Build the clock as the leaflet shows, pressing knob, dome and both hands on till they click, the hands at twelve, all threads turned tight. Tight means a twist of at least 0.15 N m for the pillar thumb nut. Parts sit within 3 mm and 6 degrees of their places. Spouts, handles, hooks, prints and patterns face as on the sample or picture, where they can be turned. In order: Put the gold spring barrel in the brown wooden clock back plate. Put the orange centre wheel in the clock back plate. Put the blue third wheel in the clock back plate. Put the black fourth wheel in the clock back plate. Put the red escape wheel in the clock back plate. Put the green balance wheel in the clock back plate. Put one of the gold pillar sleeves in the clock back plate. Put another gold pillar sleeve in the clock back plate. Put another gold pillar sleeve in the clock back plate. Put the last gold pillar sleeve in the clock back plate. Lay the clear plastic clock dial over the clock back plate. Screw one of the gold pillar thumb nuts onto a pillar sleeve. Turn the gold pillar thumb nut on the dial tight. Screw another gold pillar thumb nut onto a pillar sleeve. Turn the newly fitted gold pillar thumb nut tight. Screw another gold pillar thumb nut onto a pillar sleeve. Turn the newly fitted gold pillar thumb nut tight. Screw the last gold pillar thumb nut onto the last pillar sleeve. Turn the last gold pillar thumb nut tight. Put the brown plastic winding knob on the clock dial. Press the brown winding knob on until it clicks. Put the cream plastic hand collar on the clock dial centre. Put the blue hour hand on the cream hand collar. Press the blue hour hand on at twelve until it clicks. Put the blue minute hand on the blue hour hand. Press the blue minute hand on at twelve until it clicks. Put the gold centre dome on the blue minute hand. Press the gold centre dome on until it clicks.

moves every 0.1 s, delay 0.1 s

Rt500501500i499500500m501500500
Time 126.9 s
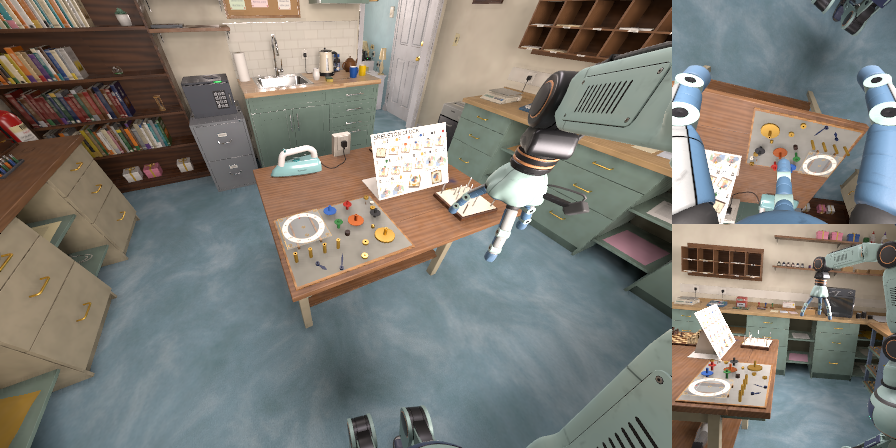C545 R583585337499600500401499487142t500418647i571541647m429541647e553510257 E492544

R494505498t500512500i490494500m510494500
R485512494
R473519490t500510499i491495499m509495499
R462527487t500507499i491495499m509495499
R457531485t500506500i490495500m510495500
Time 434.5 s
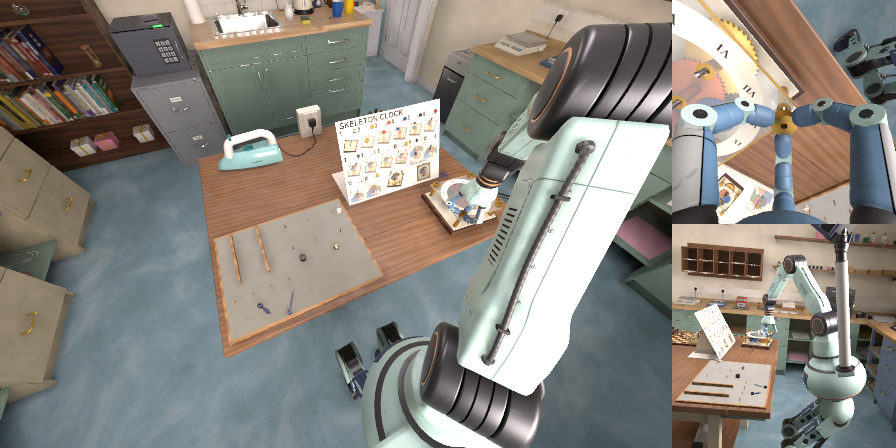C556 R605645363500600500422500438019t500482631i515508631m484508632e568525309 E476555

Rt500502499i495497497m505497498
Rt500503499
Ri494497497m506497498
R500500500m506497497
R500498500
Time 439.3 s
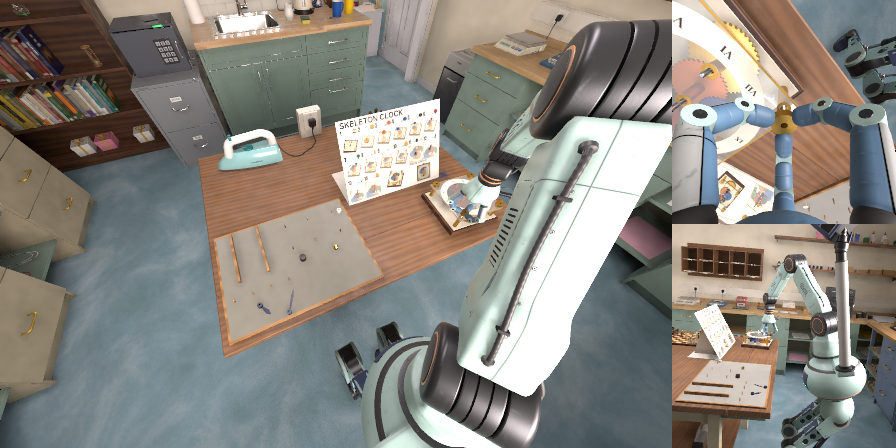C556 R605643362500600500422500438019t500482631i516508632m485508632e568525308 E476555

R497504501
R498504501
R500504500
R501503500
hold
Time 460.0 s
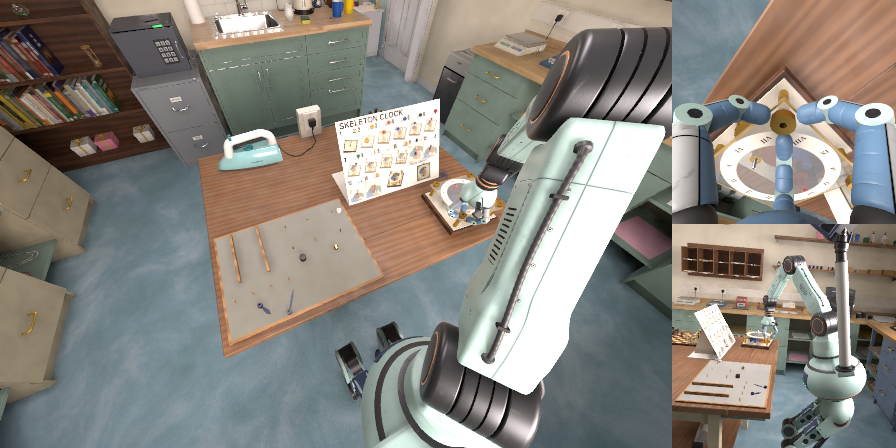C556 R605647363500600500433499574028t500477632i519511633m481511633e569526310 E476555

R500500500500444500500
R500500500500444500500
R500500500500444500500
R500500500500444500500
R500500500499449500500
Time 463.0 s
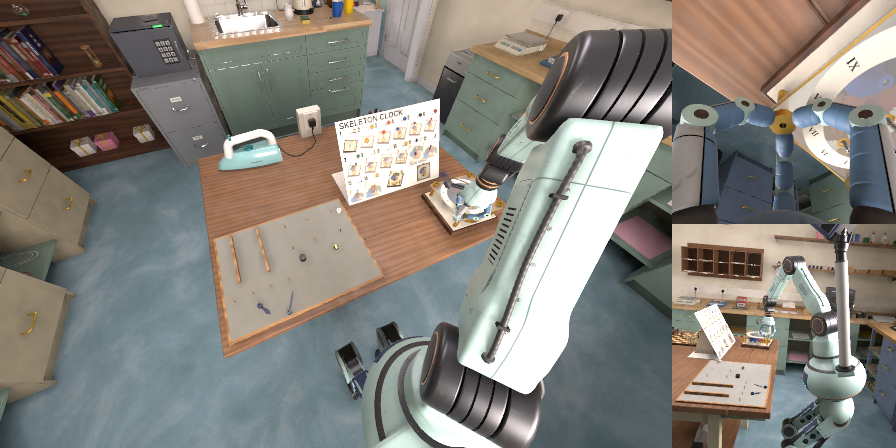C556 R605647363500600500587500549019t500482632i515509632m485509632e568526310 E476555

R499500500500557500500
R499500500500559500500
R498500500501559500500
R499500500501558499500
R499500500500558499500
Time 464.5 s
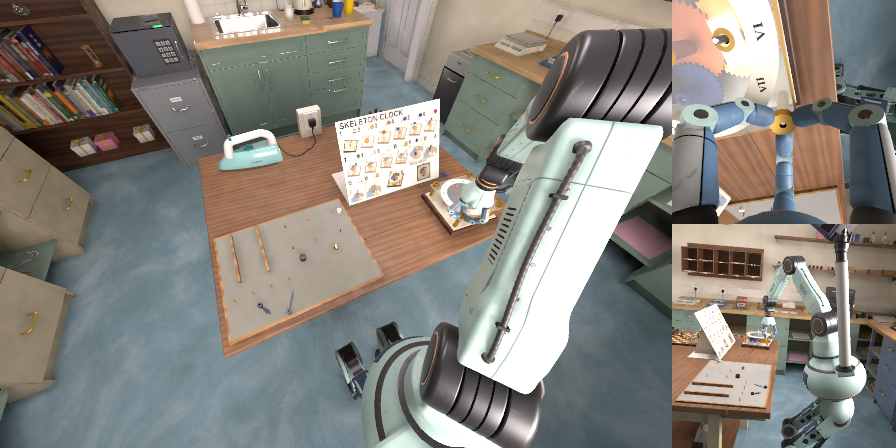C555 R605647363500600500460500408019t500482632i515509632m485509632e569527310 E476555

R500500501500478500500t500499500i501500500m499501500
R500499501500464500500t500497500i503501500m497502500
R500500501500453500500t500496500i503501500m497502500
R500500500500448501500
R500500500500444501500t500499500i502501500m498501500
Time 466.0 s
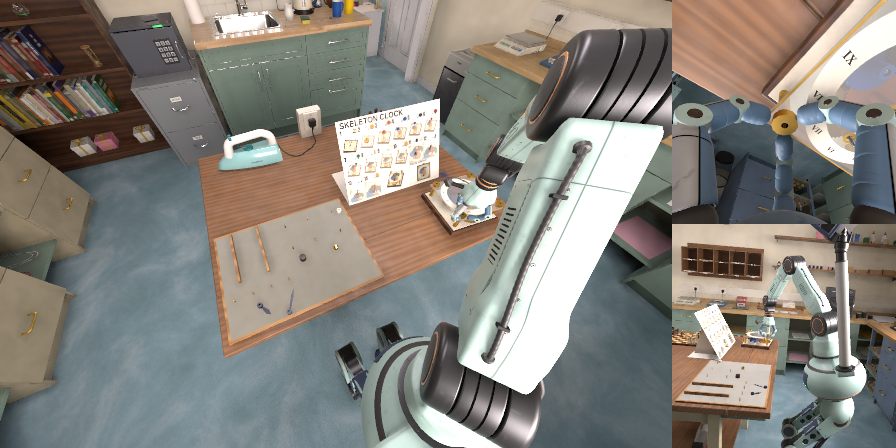C556 R605647363500600500581500559028t500478632i519511632m481511632e568526310 E476555

R500500500500445501500
R500500500500444500500
R500500500500443500500
R500500500499445500500
R500500500499446500500
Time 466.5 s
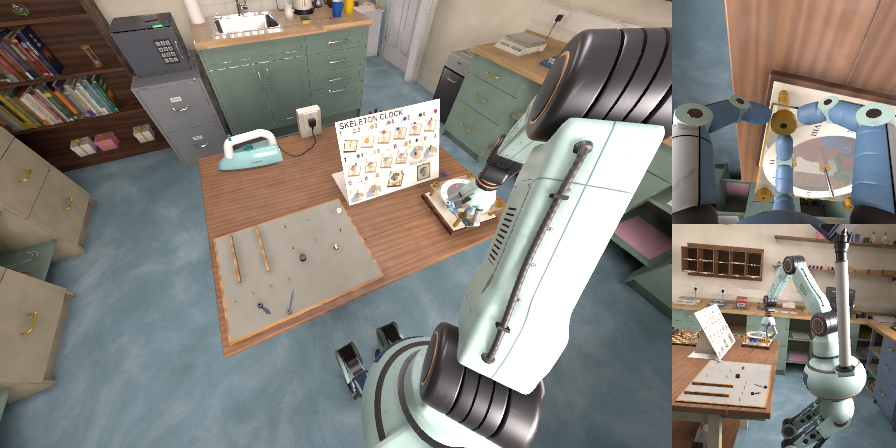C556 R605647363500600500488500599028t500478632i519511632m481511632e569526310 E476555

R500500500500443500500
R500500500500444500500
R500500500500444500500
R500500500499444500500
R500500500499444500500
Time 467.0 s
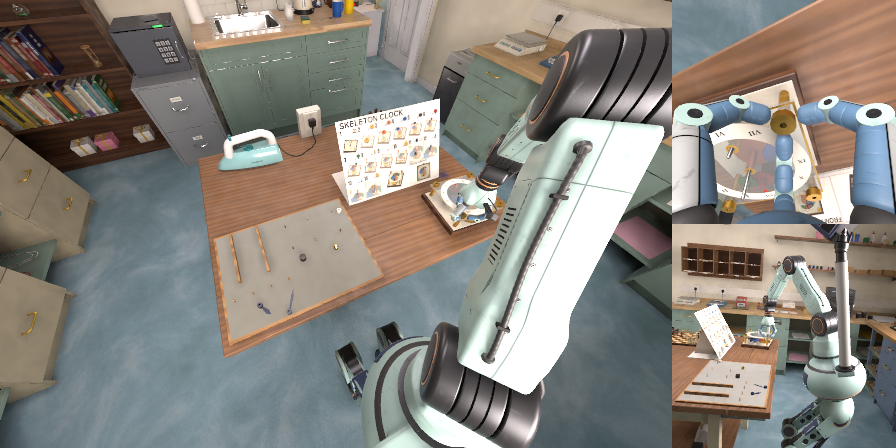C556 R605647363500600500405500531028t500478632i519511632m481511632e569526310 E476555

R500500500500444500500
R500500500500444501500
R500500500500447500500
R500500500500467500500
hold
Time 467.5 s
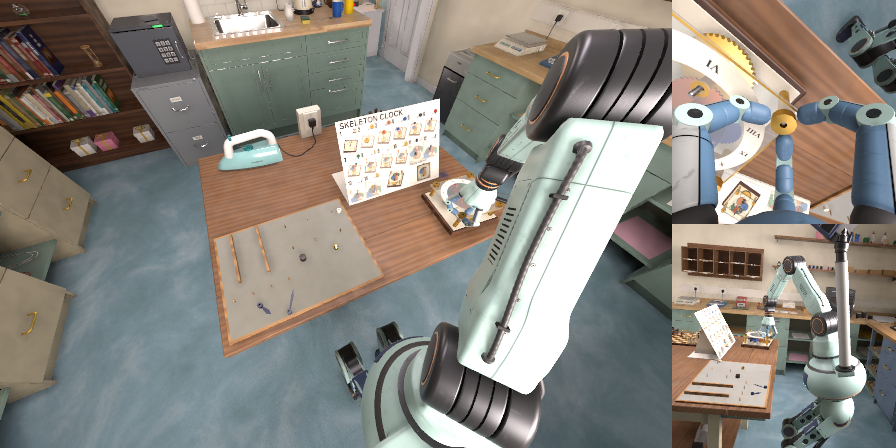C556 R605647363500600500419500442028t500478632i519511632m481511632e569526310 E476555

hold
R500500500500500500500
hold
Rt500505500i496498500m504498500
R500500500500502500500
R500500500500504500500t500505500i496498500m504497500
R500500500500508500500t500499500i500499500m504497500
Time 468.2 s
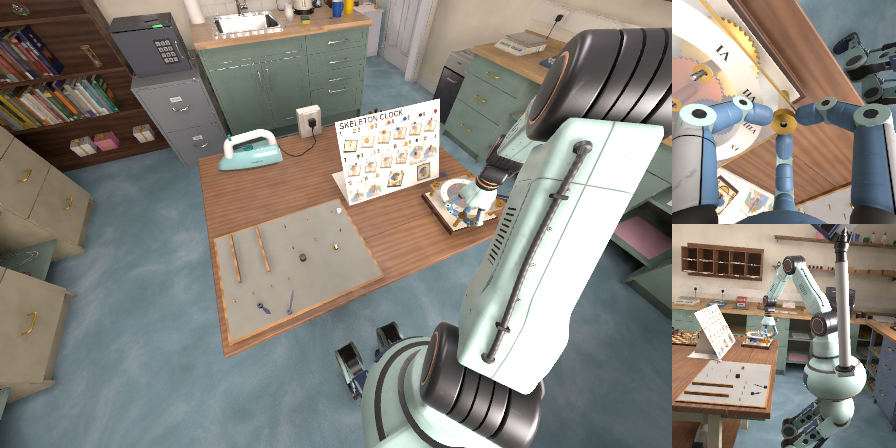C556 R605647363500600500424500435023t500481632i517510632m484510632e569526310 E476555

R500501500500514500500t500499500i499499500m500499500
R500501500500530500500t500503498i495497497m504497497
R500500500500547500500t500506497i491496495m506496495
R501500500500555500500t500505497i494497496m505496496
R501500500500555499500t500505497i494497496m506495496
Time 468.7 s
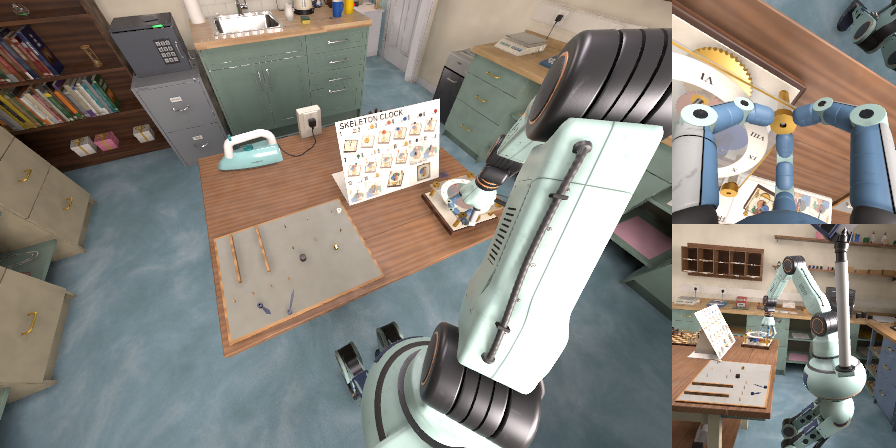C556 R605647363500600500403500475019t500481632i515509632m486509632e569526310 E476555

R500500500500555499500t500505497i493496496m507494495
R500499500501556500500t500506497i492495495m508493495
R500499499501554500500t500507496i491495494m509493494
R500500499500555500500
R500500499500555500500m509493493
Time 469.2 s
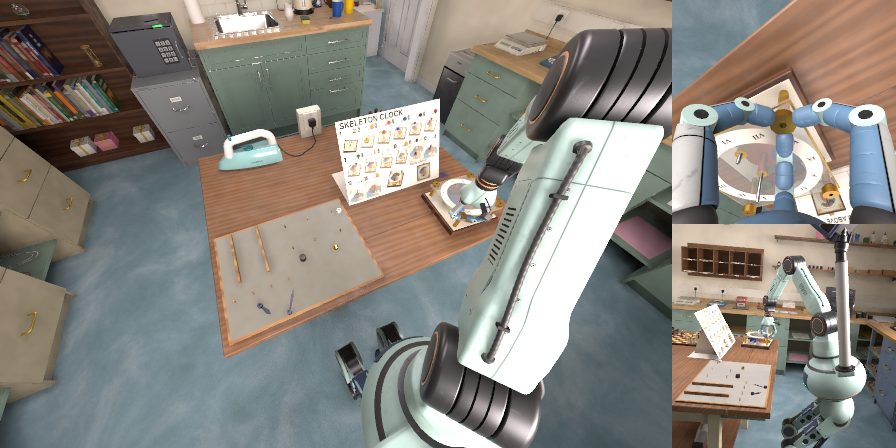C556 R605647363500600500430500571019t500482632i515509632m485509632e568526310 E476555

R500500499500556500500i492494494
R500500499500555500500
R500499499500555500500
R500499499500555500500
R499500499500556500500
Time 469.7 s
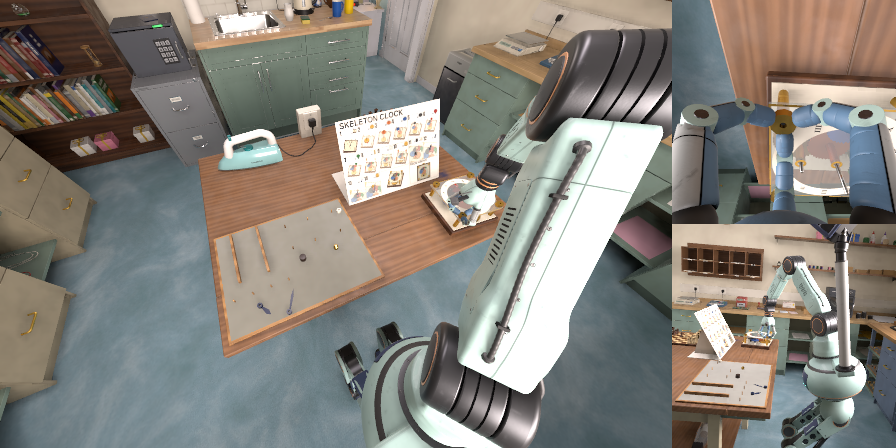C556 R605647363500600500525500597018t500482632i515509632m486509632e569527310 E476555

R499500499500556500500
R499499499500555499500
R499499499500555499500
R499499500501551500500
R499499500501533500500
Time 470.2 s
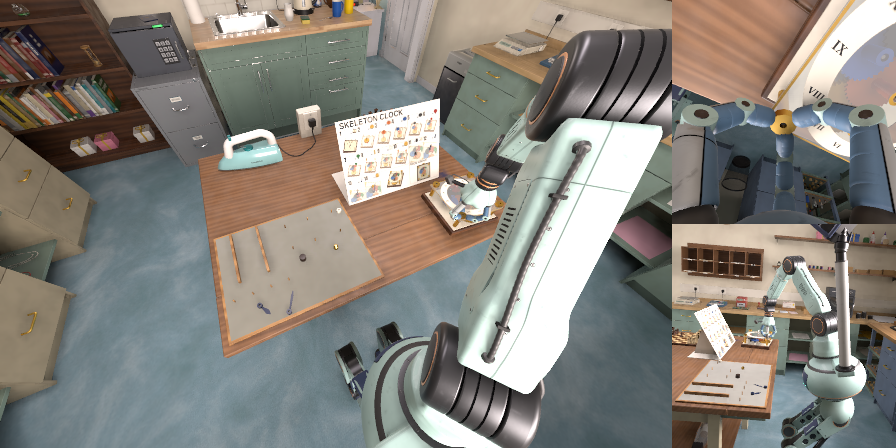C556 R605648363500600499596500528019t500482632i515509632m486510632e569527310 E476555

R499499500500511500500m508491493
hold
hold
R499499500500514500500t500509494i488493491m512489489
R499499500500529500500t500510493i487492490m513489488
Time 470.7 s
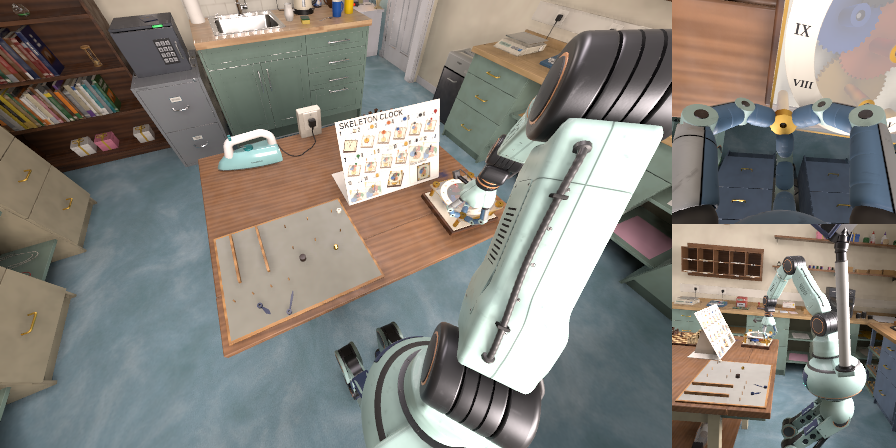C556 R605648363500600500600500498018t500482632i515509632m486509632e569527310 E476555

R499499500500535499500
R499499500500535499500i486492490m513488488
R499499500501531500500
R499499501501527500500
R499499501500517500500
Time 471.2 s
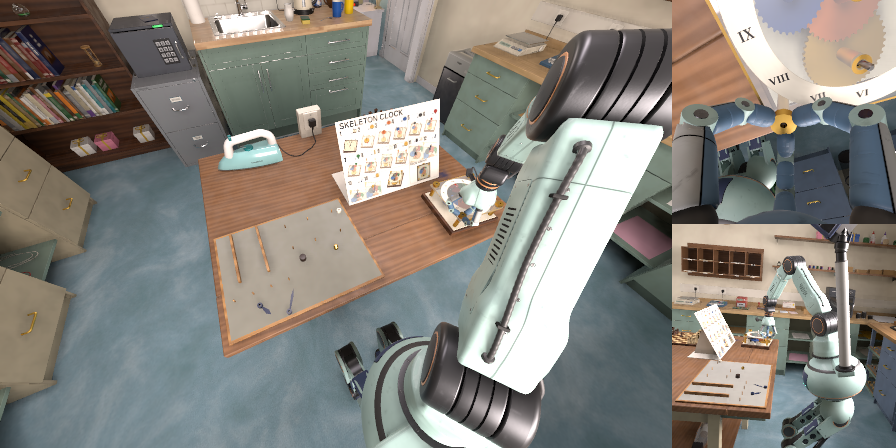C556 R605648363500600500583500444019t500482632i516508632m487510632e569526310 E476555

hold
Ri484494490m510486489
hold
R500499501500502500500
R500499501500515500500
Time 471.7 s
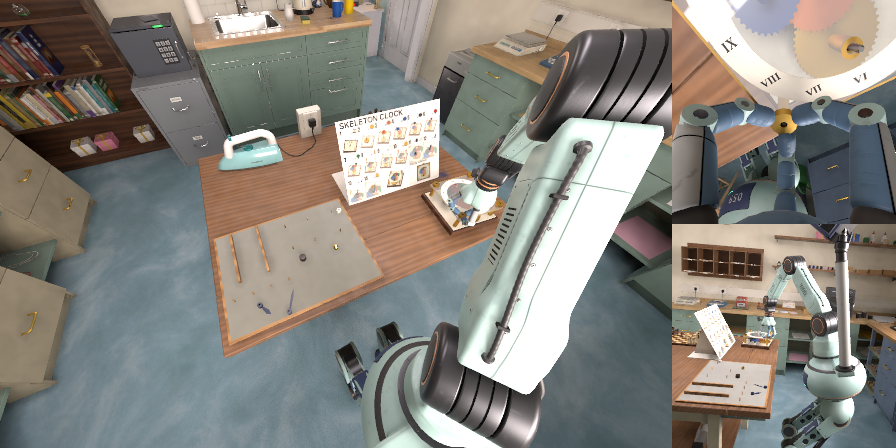C555 R605648363500600500573500432019t500482632i516507632m487511632e569526310 E476555

R500499501500528499500i484495489m510485488
R500499501500534499500
R500499501500534500500
R500499501500532500500i482497489m510486489
R500499501500528500500
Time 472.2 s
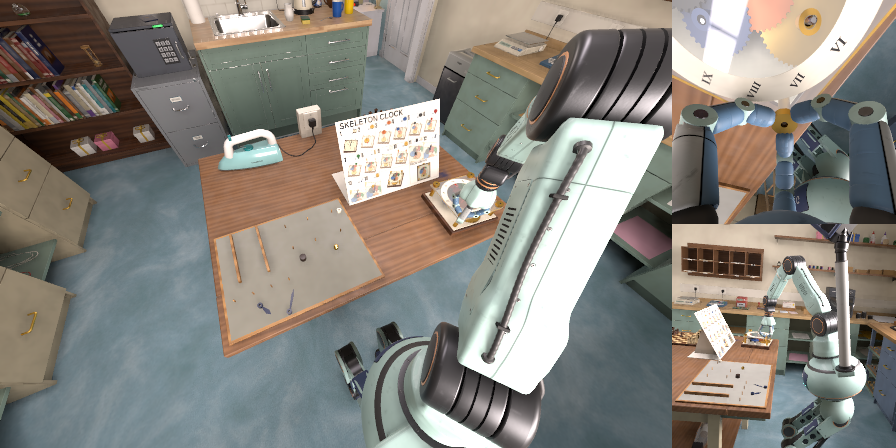C556 R605647363500600500524500403019t500482632i518504632m486509631e569526310 E476555

R500500500500517500500
R500500500t500510494i480502489m510484489
R500500500500502500500
hold
Rt500507496i484500491m510489492
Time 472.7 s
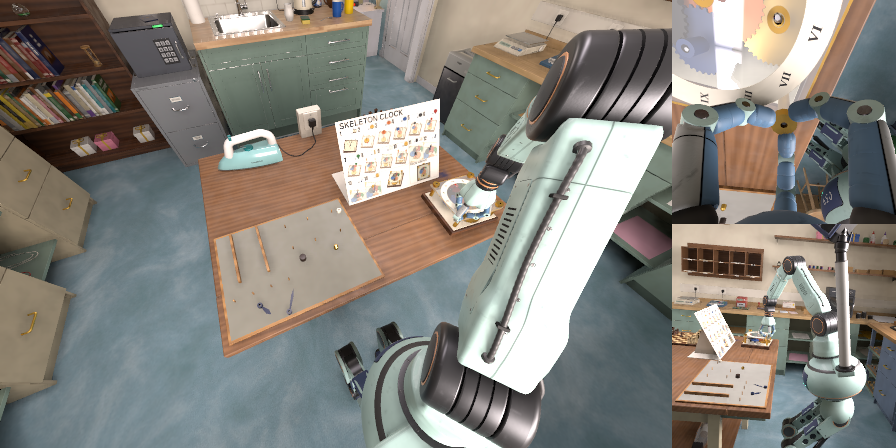C556 R605647363500600500510500400019t500483631i518503632m487511631e569527310 E476555

R500499500500499500500t500503499i495500498m503495498
R500498500500498500500t500499500i501501500m499500500
Rt500497500i503502500m497502500
Rt500496500i504502500m496502500
R500500500i503502500
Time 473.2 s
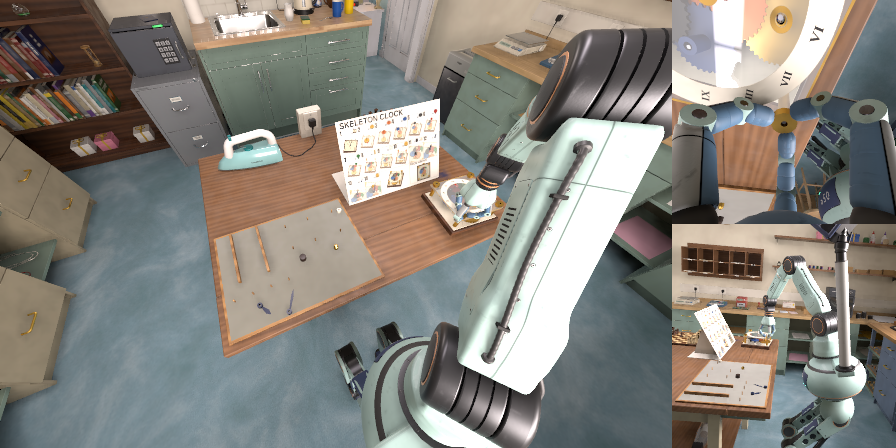C556 R605647363499600500512500401023t500480632i520504632m485512632e569526310 E476555

Rt500498500i501503500m497500500
R499498500t500497500i501506500m496500500
R496488499500499500500i500506500m496500501
R489480497500498499500t500498501
R468483492500495500500t500499501i500502500
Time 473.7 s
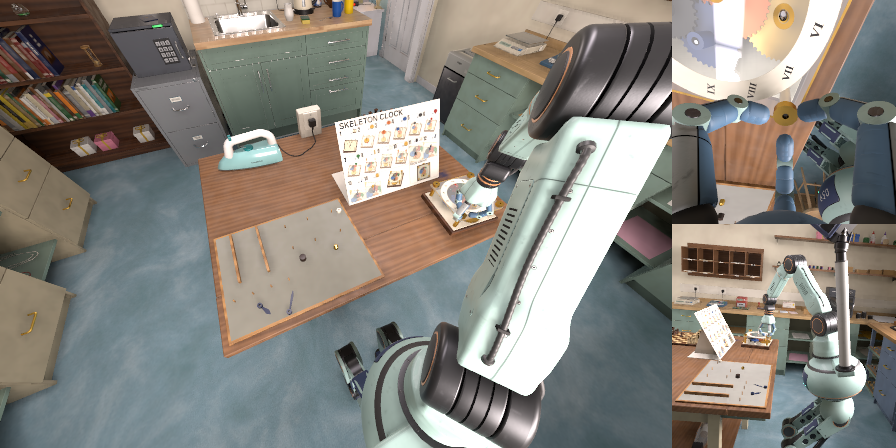C556 R604644362500600500512500401032t500476632i522511632m480512632e568525308 E476555

R447491488500491500500i500501500m499500500
R437497486500488500500i500501500
R436501486500487500500
R435503485500485501500
R437504485500483501500
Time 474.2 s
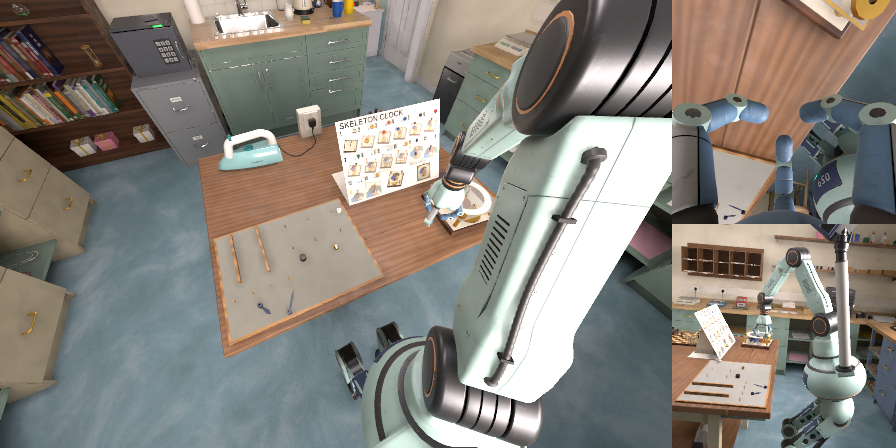C556 R574641356501600500532500405033t500475633i522512633m479512632e553517299 E476555

R437505485499482501500
R436506485499482501500
R435507486500481501500
R435508486500481501500
R435509486500481501500
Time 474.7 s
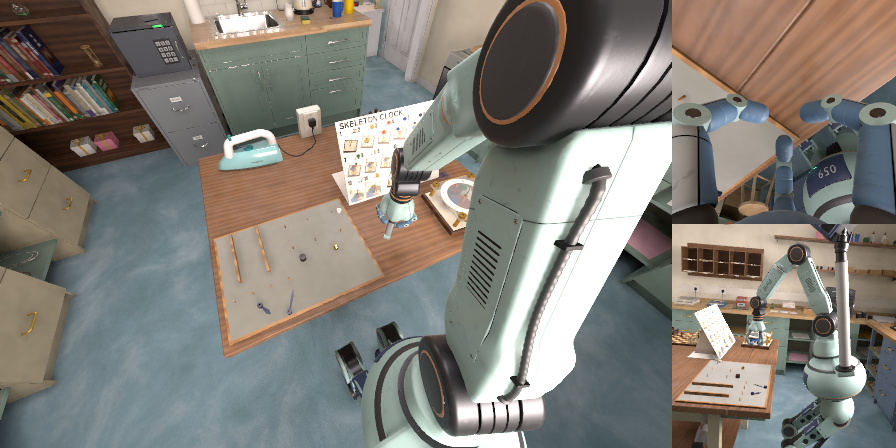C556 R539644348501600500562500421033t500475633i522512633m479512632e541513293 E476555

R434509485499481501500
R435510485499482502500
R436510486500483502500
R435512486500484501500
R436513486500485501500
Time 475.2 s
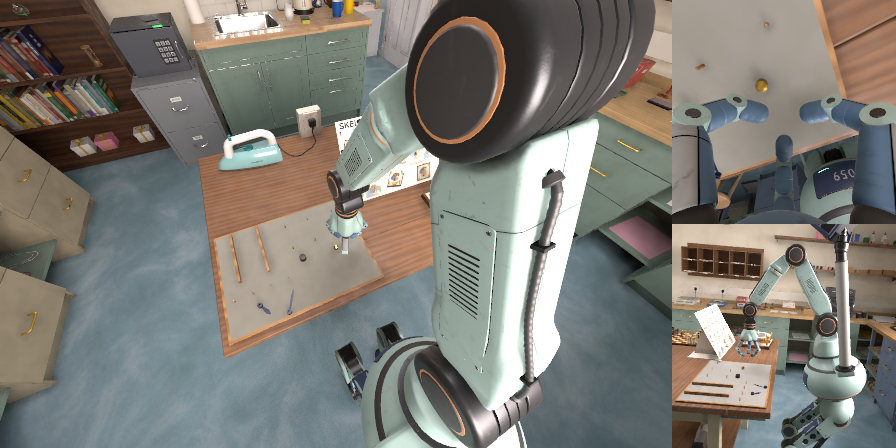C556 R504649340501600500584499446033t500475633i522512633m479512632e529516294 E476555

R437515486500487501500
R441516487500490501500
R456516491499493501500
R472515494
R487509498500499501500
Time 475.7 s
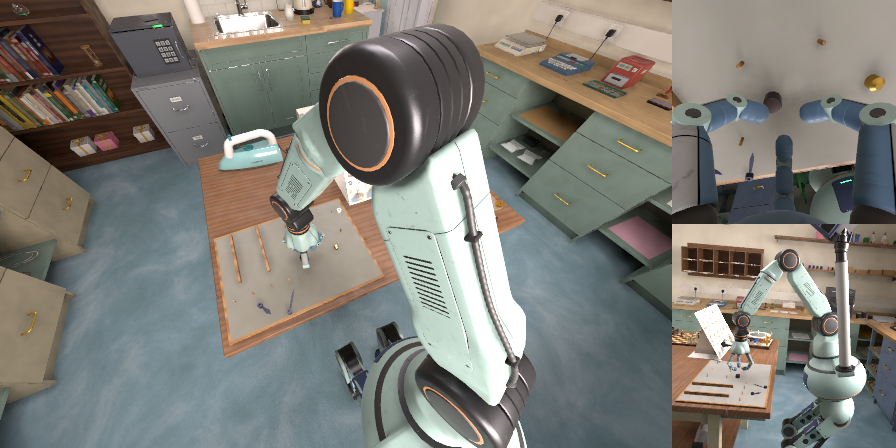C556 R475657333501600500593499464033t500475633i522512633m479512632e513524298 E476555

R496503500
R499500500
hold
R500501501t500505500i496498500m504498500
R500506502
R500512502t500505500i496498500m504497500
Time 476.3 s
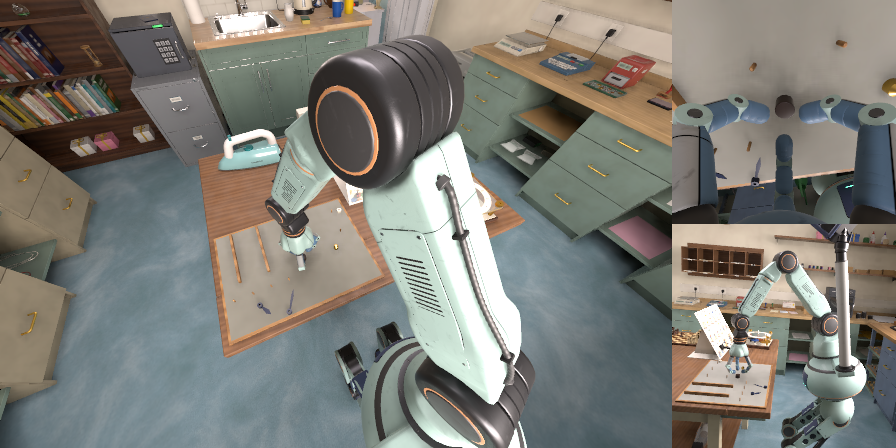C556 R473659333500600500593500464029t500478633i520511633m480512632e510526299 E476555

R500514501t500504500i496498500m504497500
R500512500t500503500i496498500m504497500
R500507500t500503500i496497500m504498500
R500504500t500504500i499500500m500501500
Rt500500499i498499499m502499499
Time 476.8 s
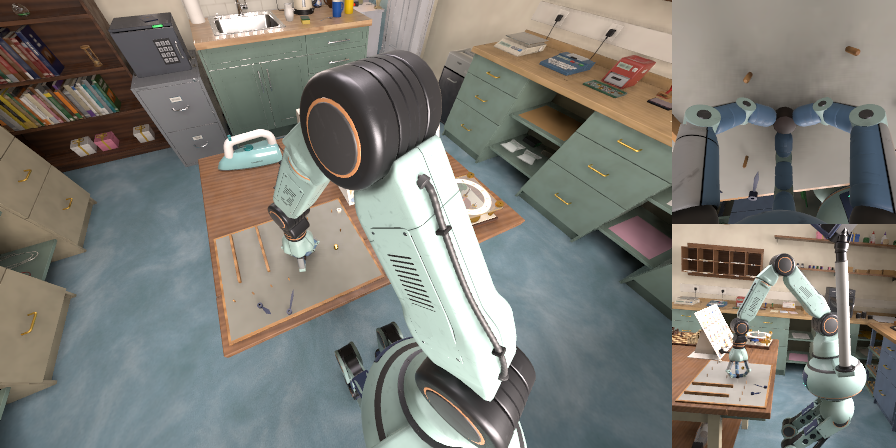C556 R473664334500600500593500464018t500483633i516509633m485508633e508529301 E476555

Rt500502498i495497497m505497497
R501501500t500503496i493495495m508495495
hold
R500500500t500504498m507497496
R500495500i493497497
R503489501
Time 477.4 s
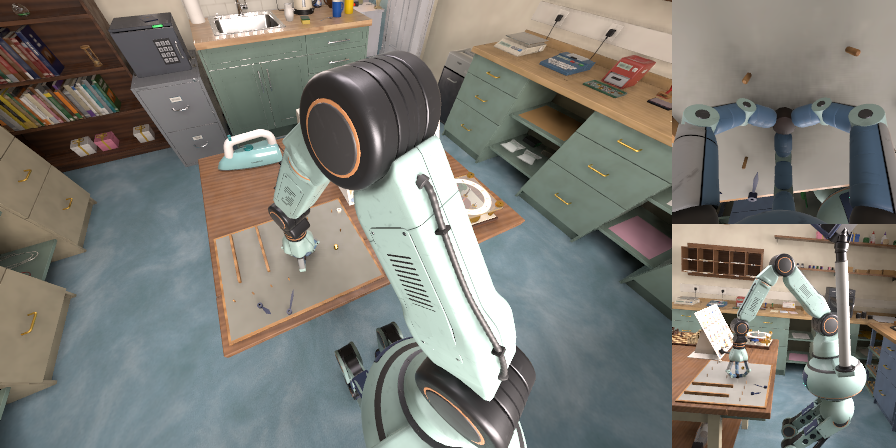C556 R473664334500600500593500464017t500483632i515508632m486507631e508529301 E476555

R516484505m506497497
R532481510
R547482514
R557484516
R562486518
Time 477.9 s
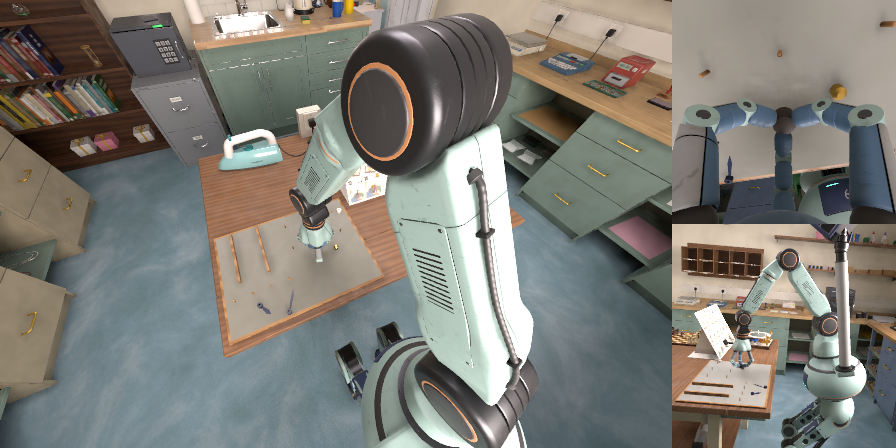C556 R489655338500600500593500464017t500484632i515508632m486508632e517522299 E476555

R561487518
R561488518
R563489518
R564490518
R563491518
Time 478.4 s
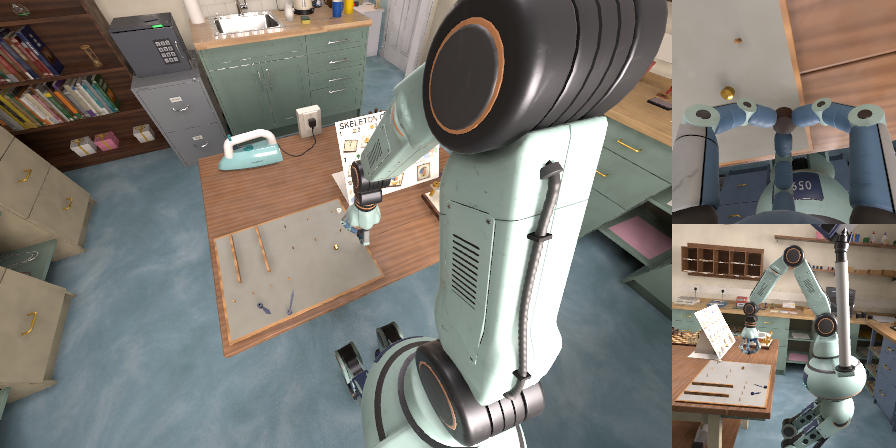C556 R523648348499600500593501464017t500484632i515508632m486508632e533517297 E476555

R563491519
R562491519500499499500
R564492519
R563493518
R562493519
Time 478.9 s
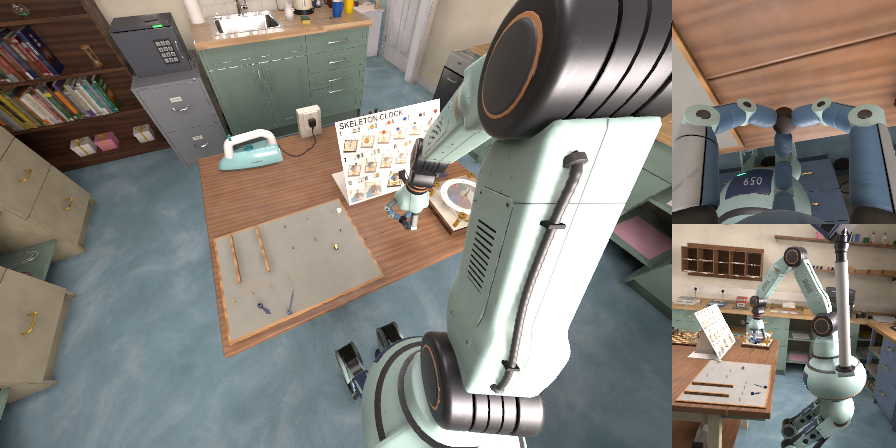C556 R557644358499600500594501465017t500484632i515508632m486508632e545516299 E476555

R562494519
R564494519
R564495518499500499500
R562496518
R562497519
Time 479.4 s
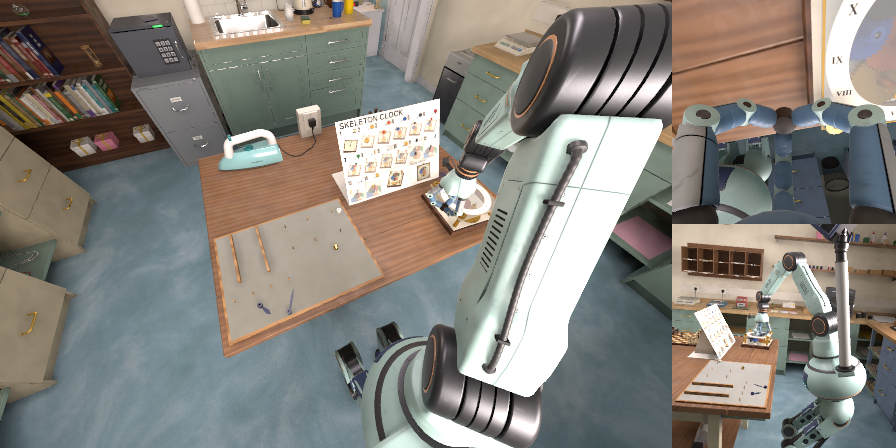C556 R592640367499600500594501465017t500484632i515508632m486508632e560522307 E476555

R561499518
R557502517
R542508512
R525511507
R511508504
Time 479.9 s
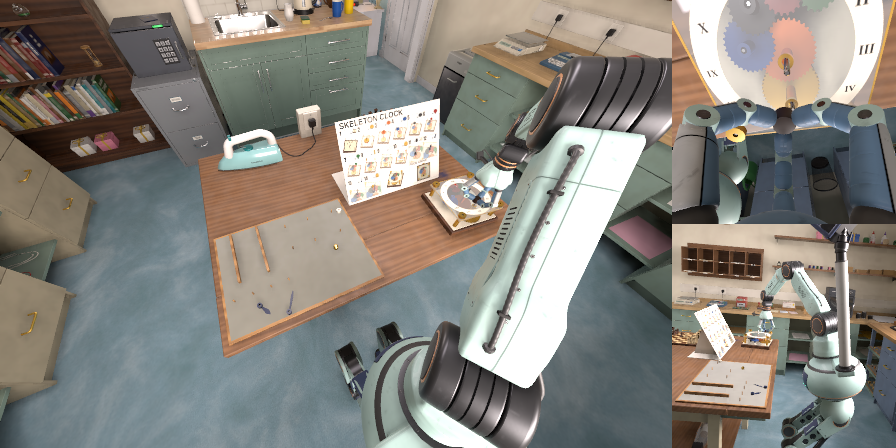C556 R620642375499600499594501465017t500484632i515508632m486508632e576533315 E476555

hold
hold
Rt500503498i493496495m507497496
hold
R498500500
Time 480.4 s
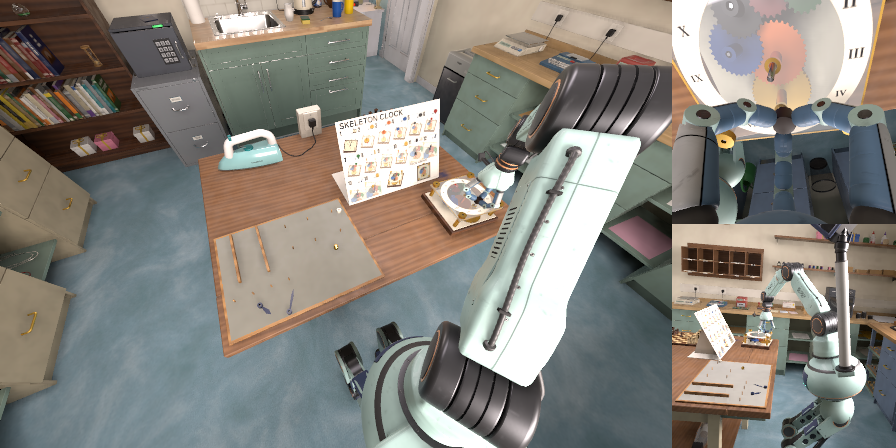C556 R622643376500600500594500465017t500483632i515508632m486508632e578535316 E476555

R497501499
R498503498
R500505497
R500505498
R500504500
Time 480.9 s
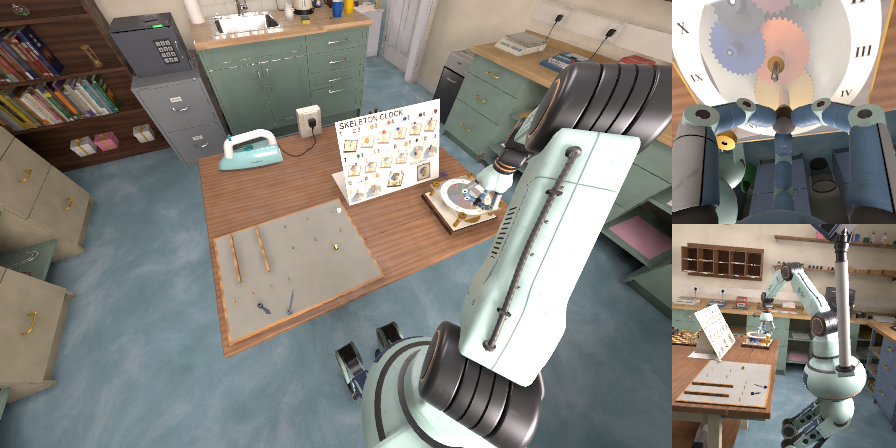C556 R621644375500600500594500465017t500483632i515508632m486508632e577535316 E476555

hold
R500501500
hold
hold
R499504500
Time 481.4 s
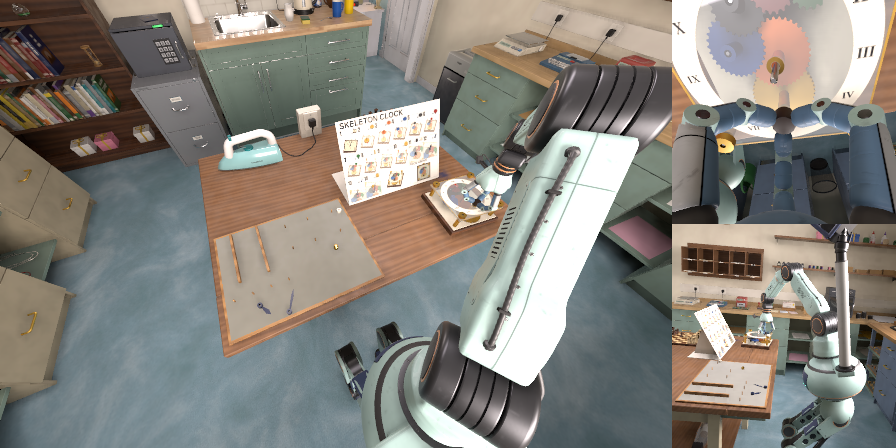C556 R621645375500600500594500465017t500483632i515508631m486508632e578536316 E476555

R499507500
hold
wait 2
Rt500502499i495498497m505497497
R499500500t500501500i498499499m502499499
R499496500t500499500i501500500m499500500
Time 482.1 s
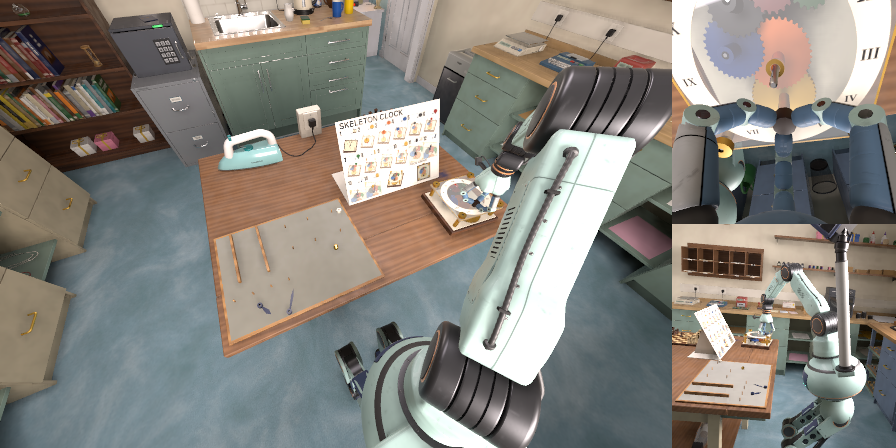C556 R621647375500600500594500465017t500483632i515508631m486508631e578536317 E476555

R500493500t500497500i502501500m497501500
R500492501m498501500
R500492501
R500495500t500499500m499501500
hold
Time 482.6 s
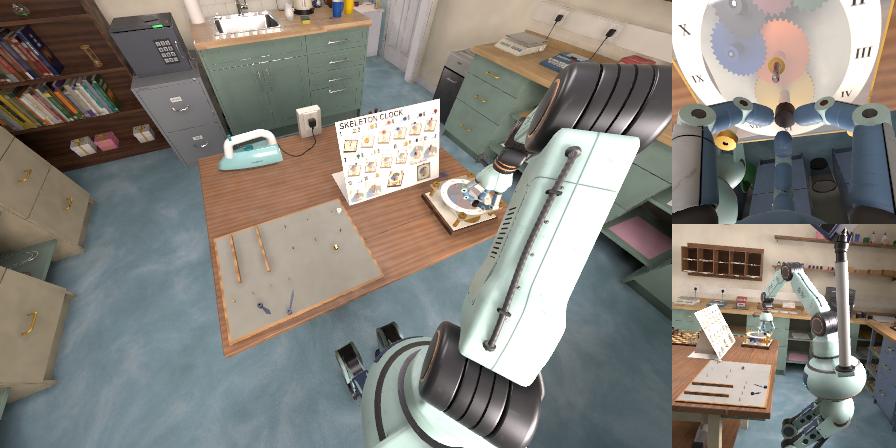C556 R621643375500600500594500465022t500480632i517509632m483509632e577535316 E476555

Rt500499501i501501501m499501501
Rm499501501
Rt500505501i496499501m504498501
R500499500
Rt500505500i496498500m505498500
Rt500505500i496497500m505497500
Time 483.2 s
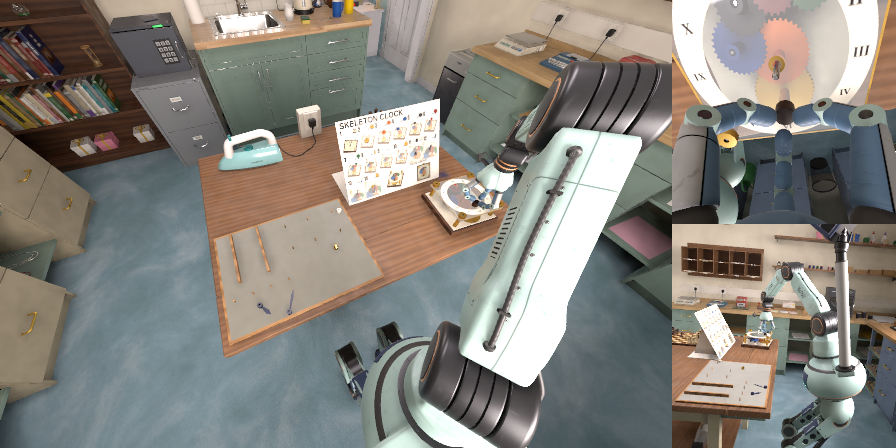C556 R621643375500600500594500465017t500484633i515509633m486508633e577535316 E476555

Ri496497500m505497500
R500501500t500504500i496497500m505497500
R500502500t500505500i495497500m505497500
R500503500t500505500i495498500m505497500
R500503500t500505500i495498500m505497500
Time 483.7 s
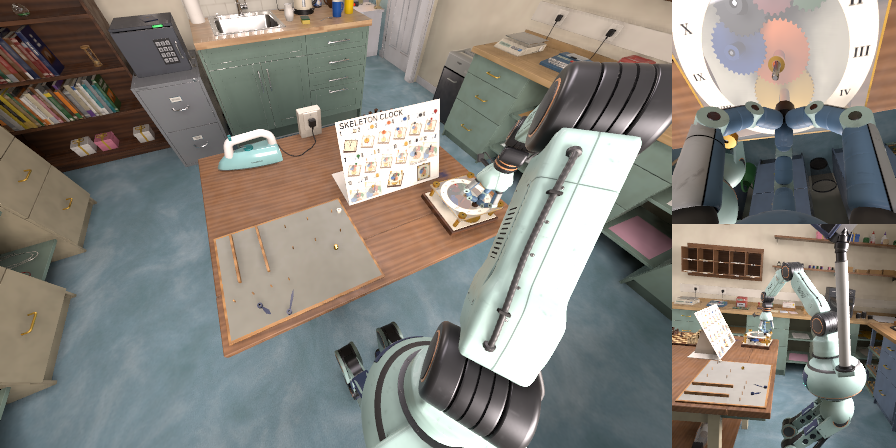C556 R621643375500600500594500465002t500491633i509505633m493504633e577535316 E476555

R500505500t500503499i497499499m502499499
R500507500t500506496i492495494m508495494
R500510500t500515488i482489482m519489482
R500513500t500521481i474485471m527484470
R500515500t500521481i474485470m527484469
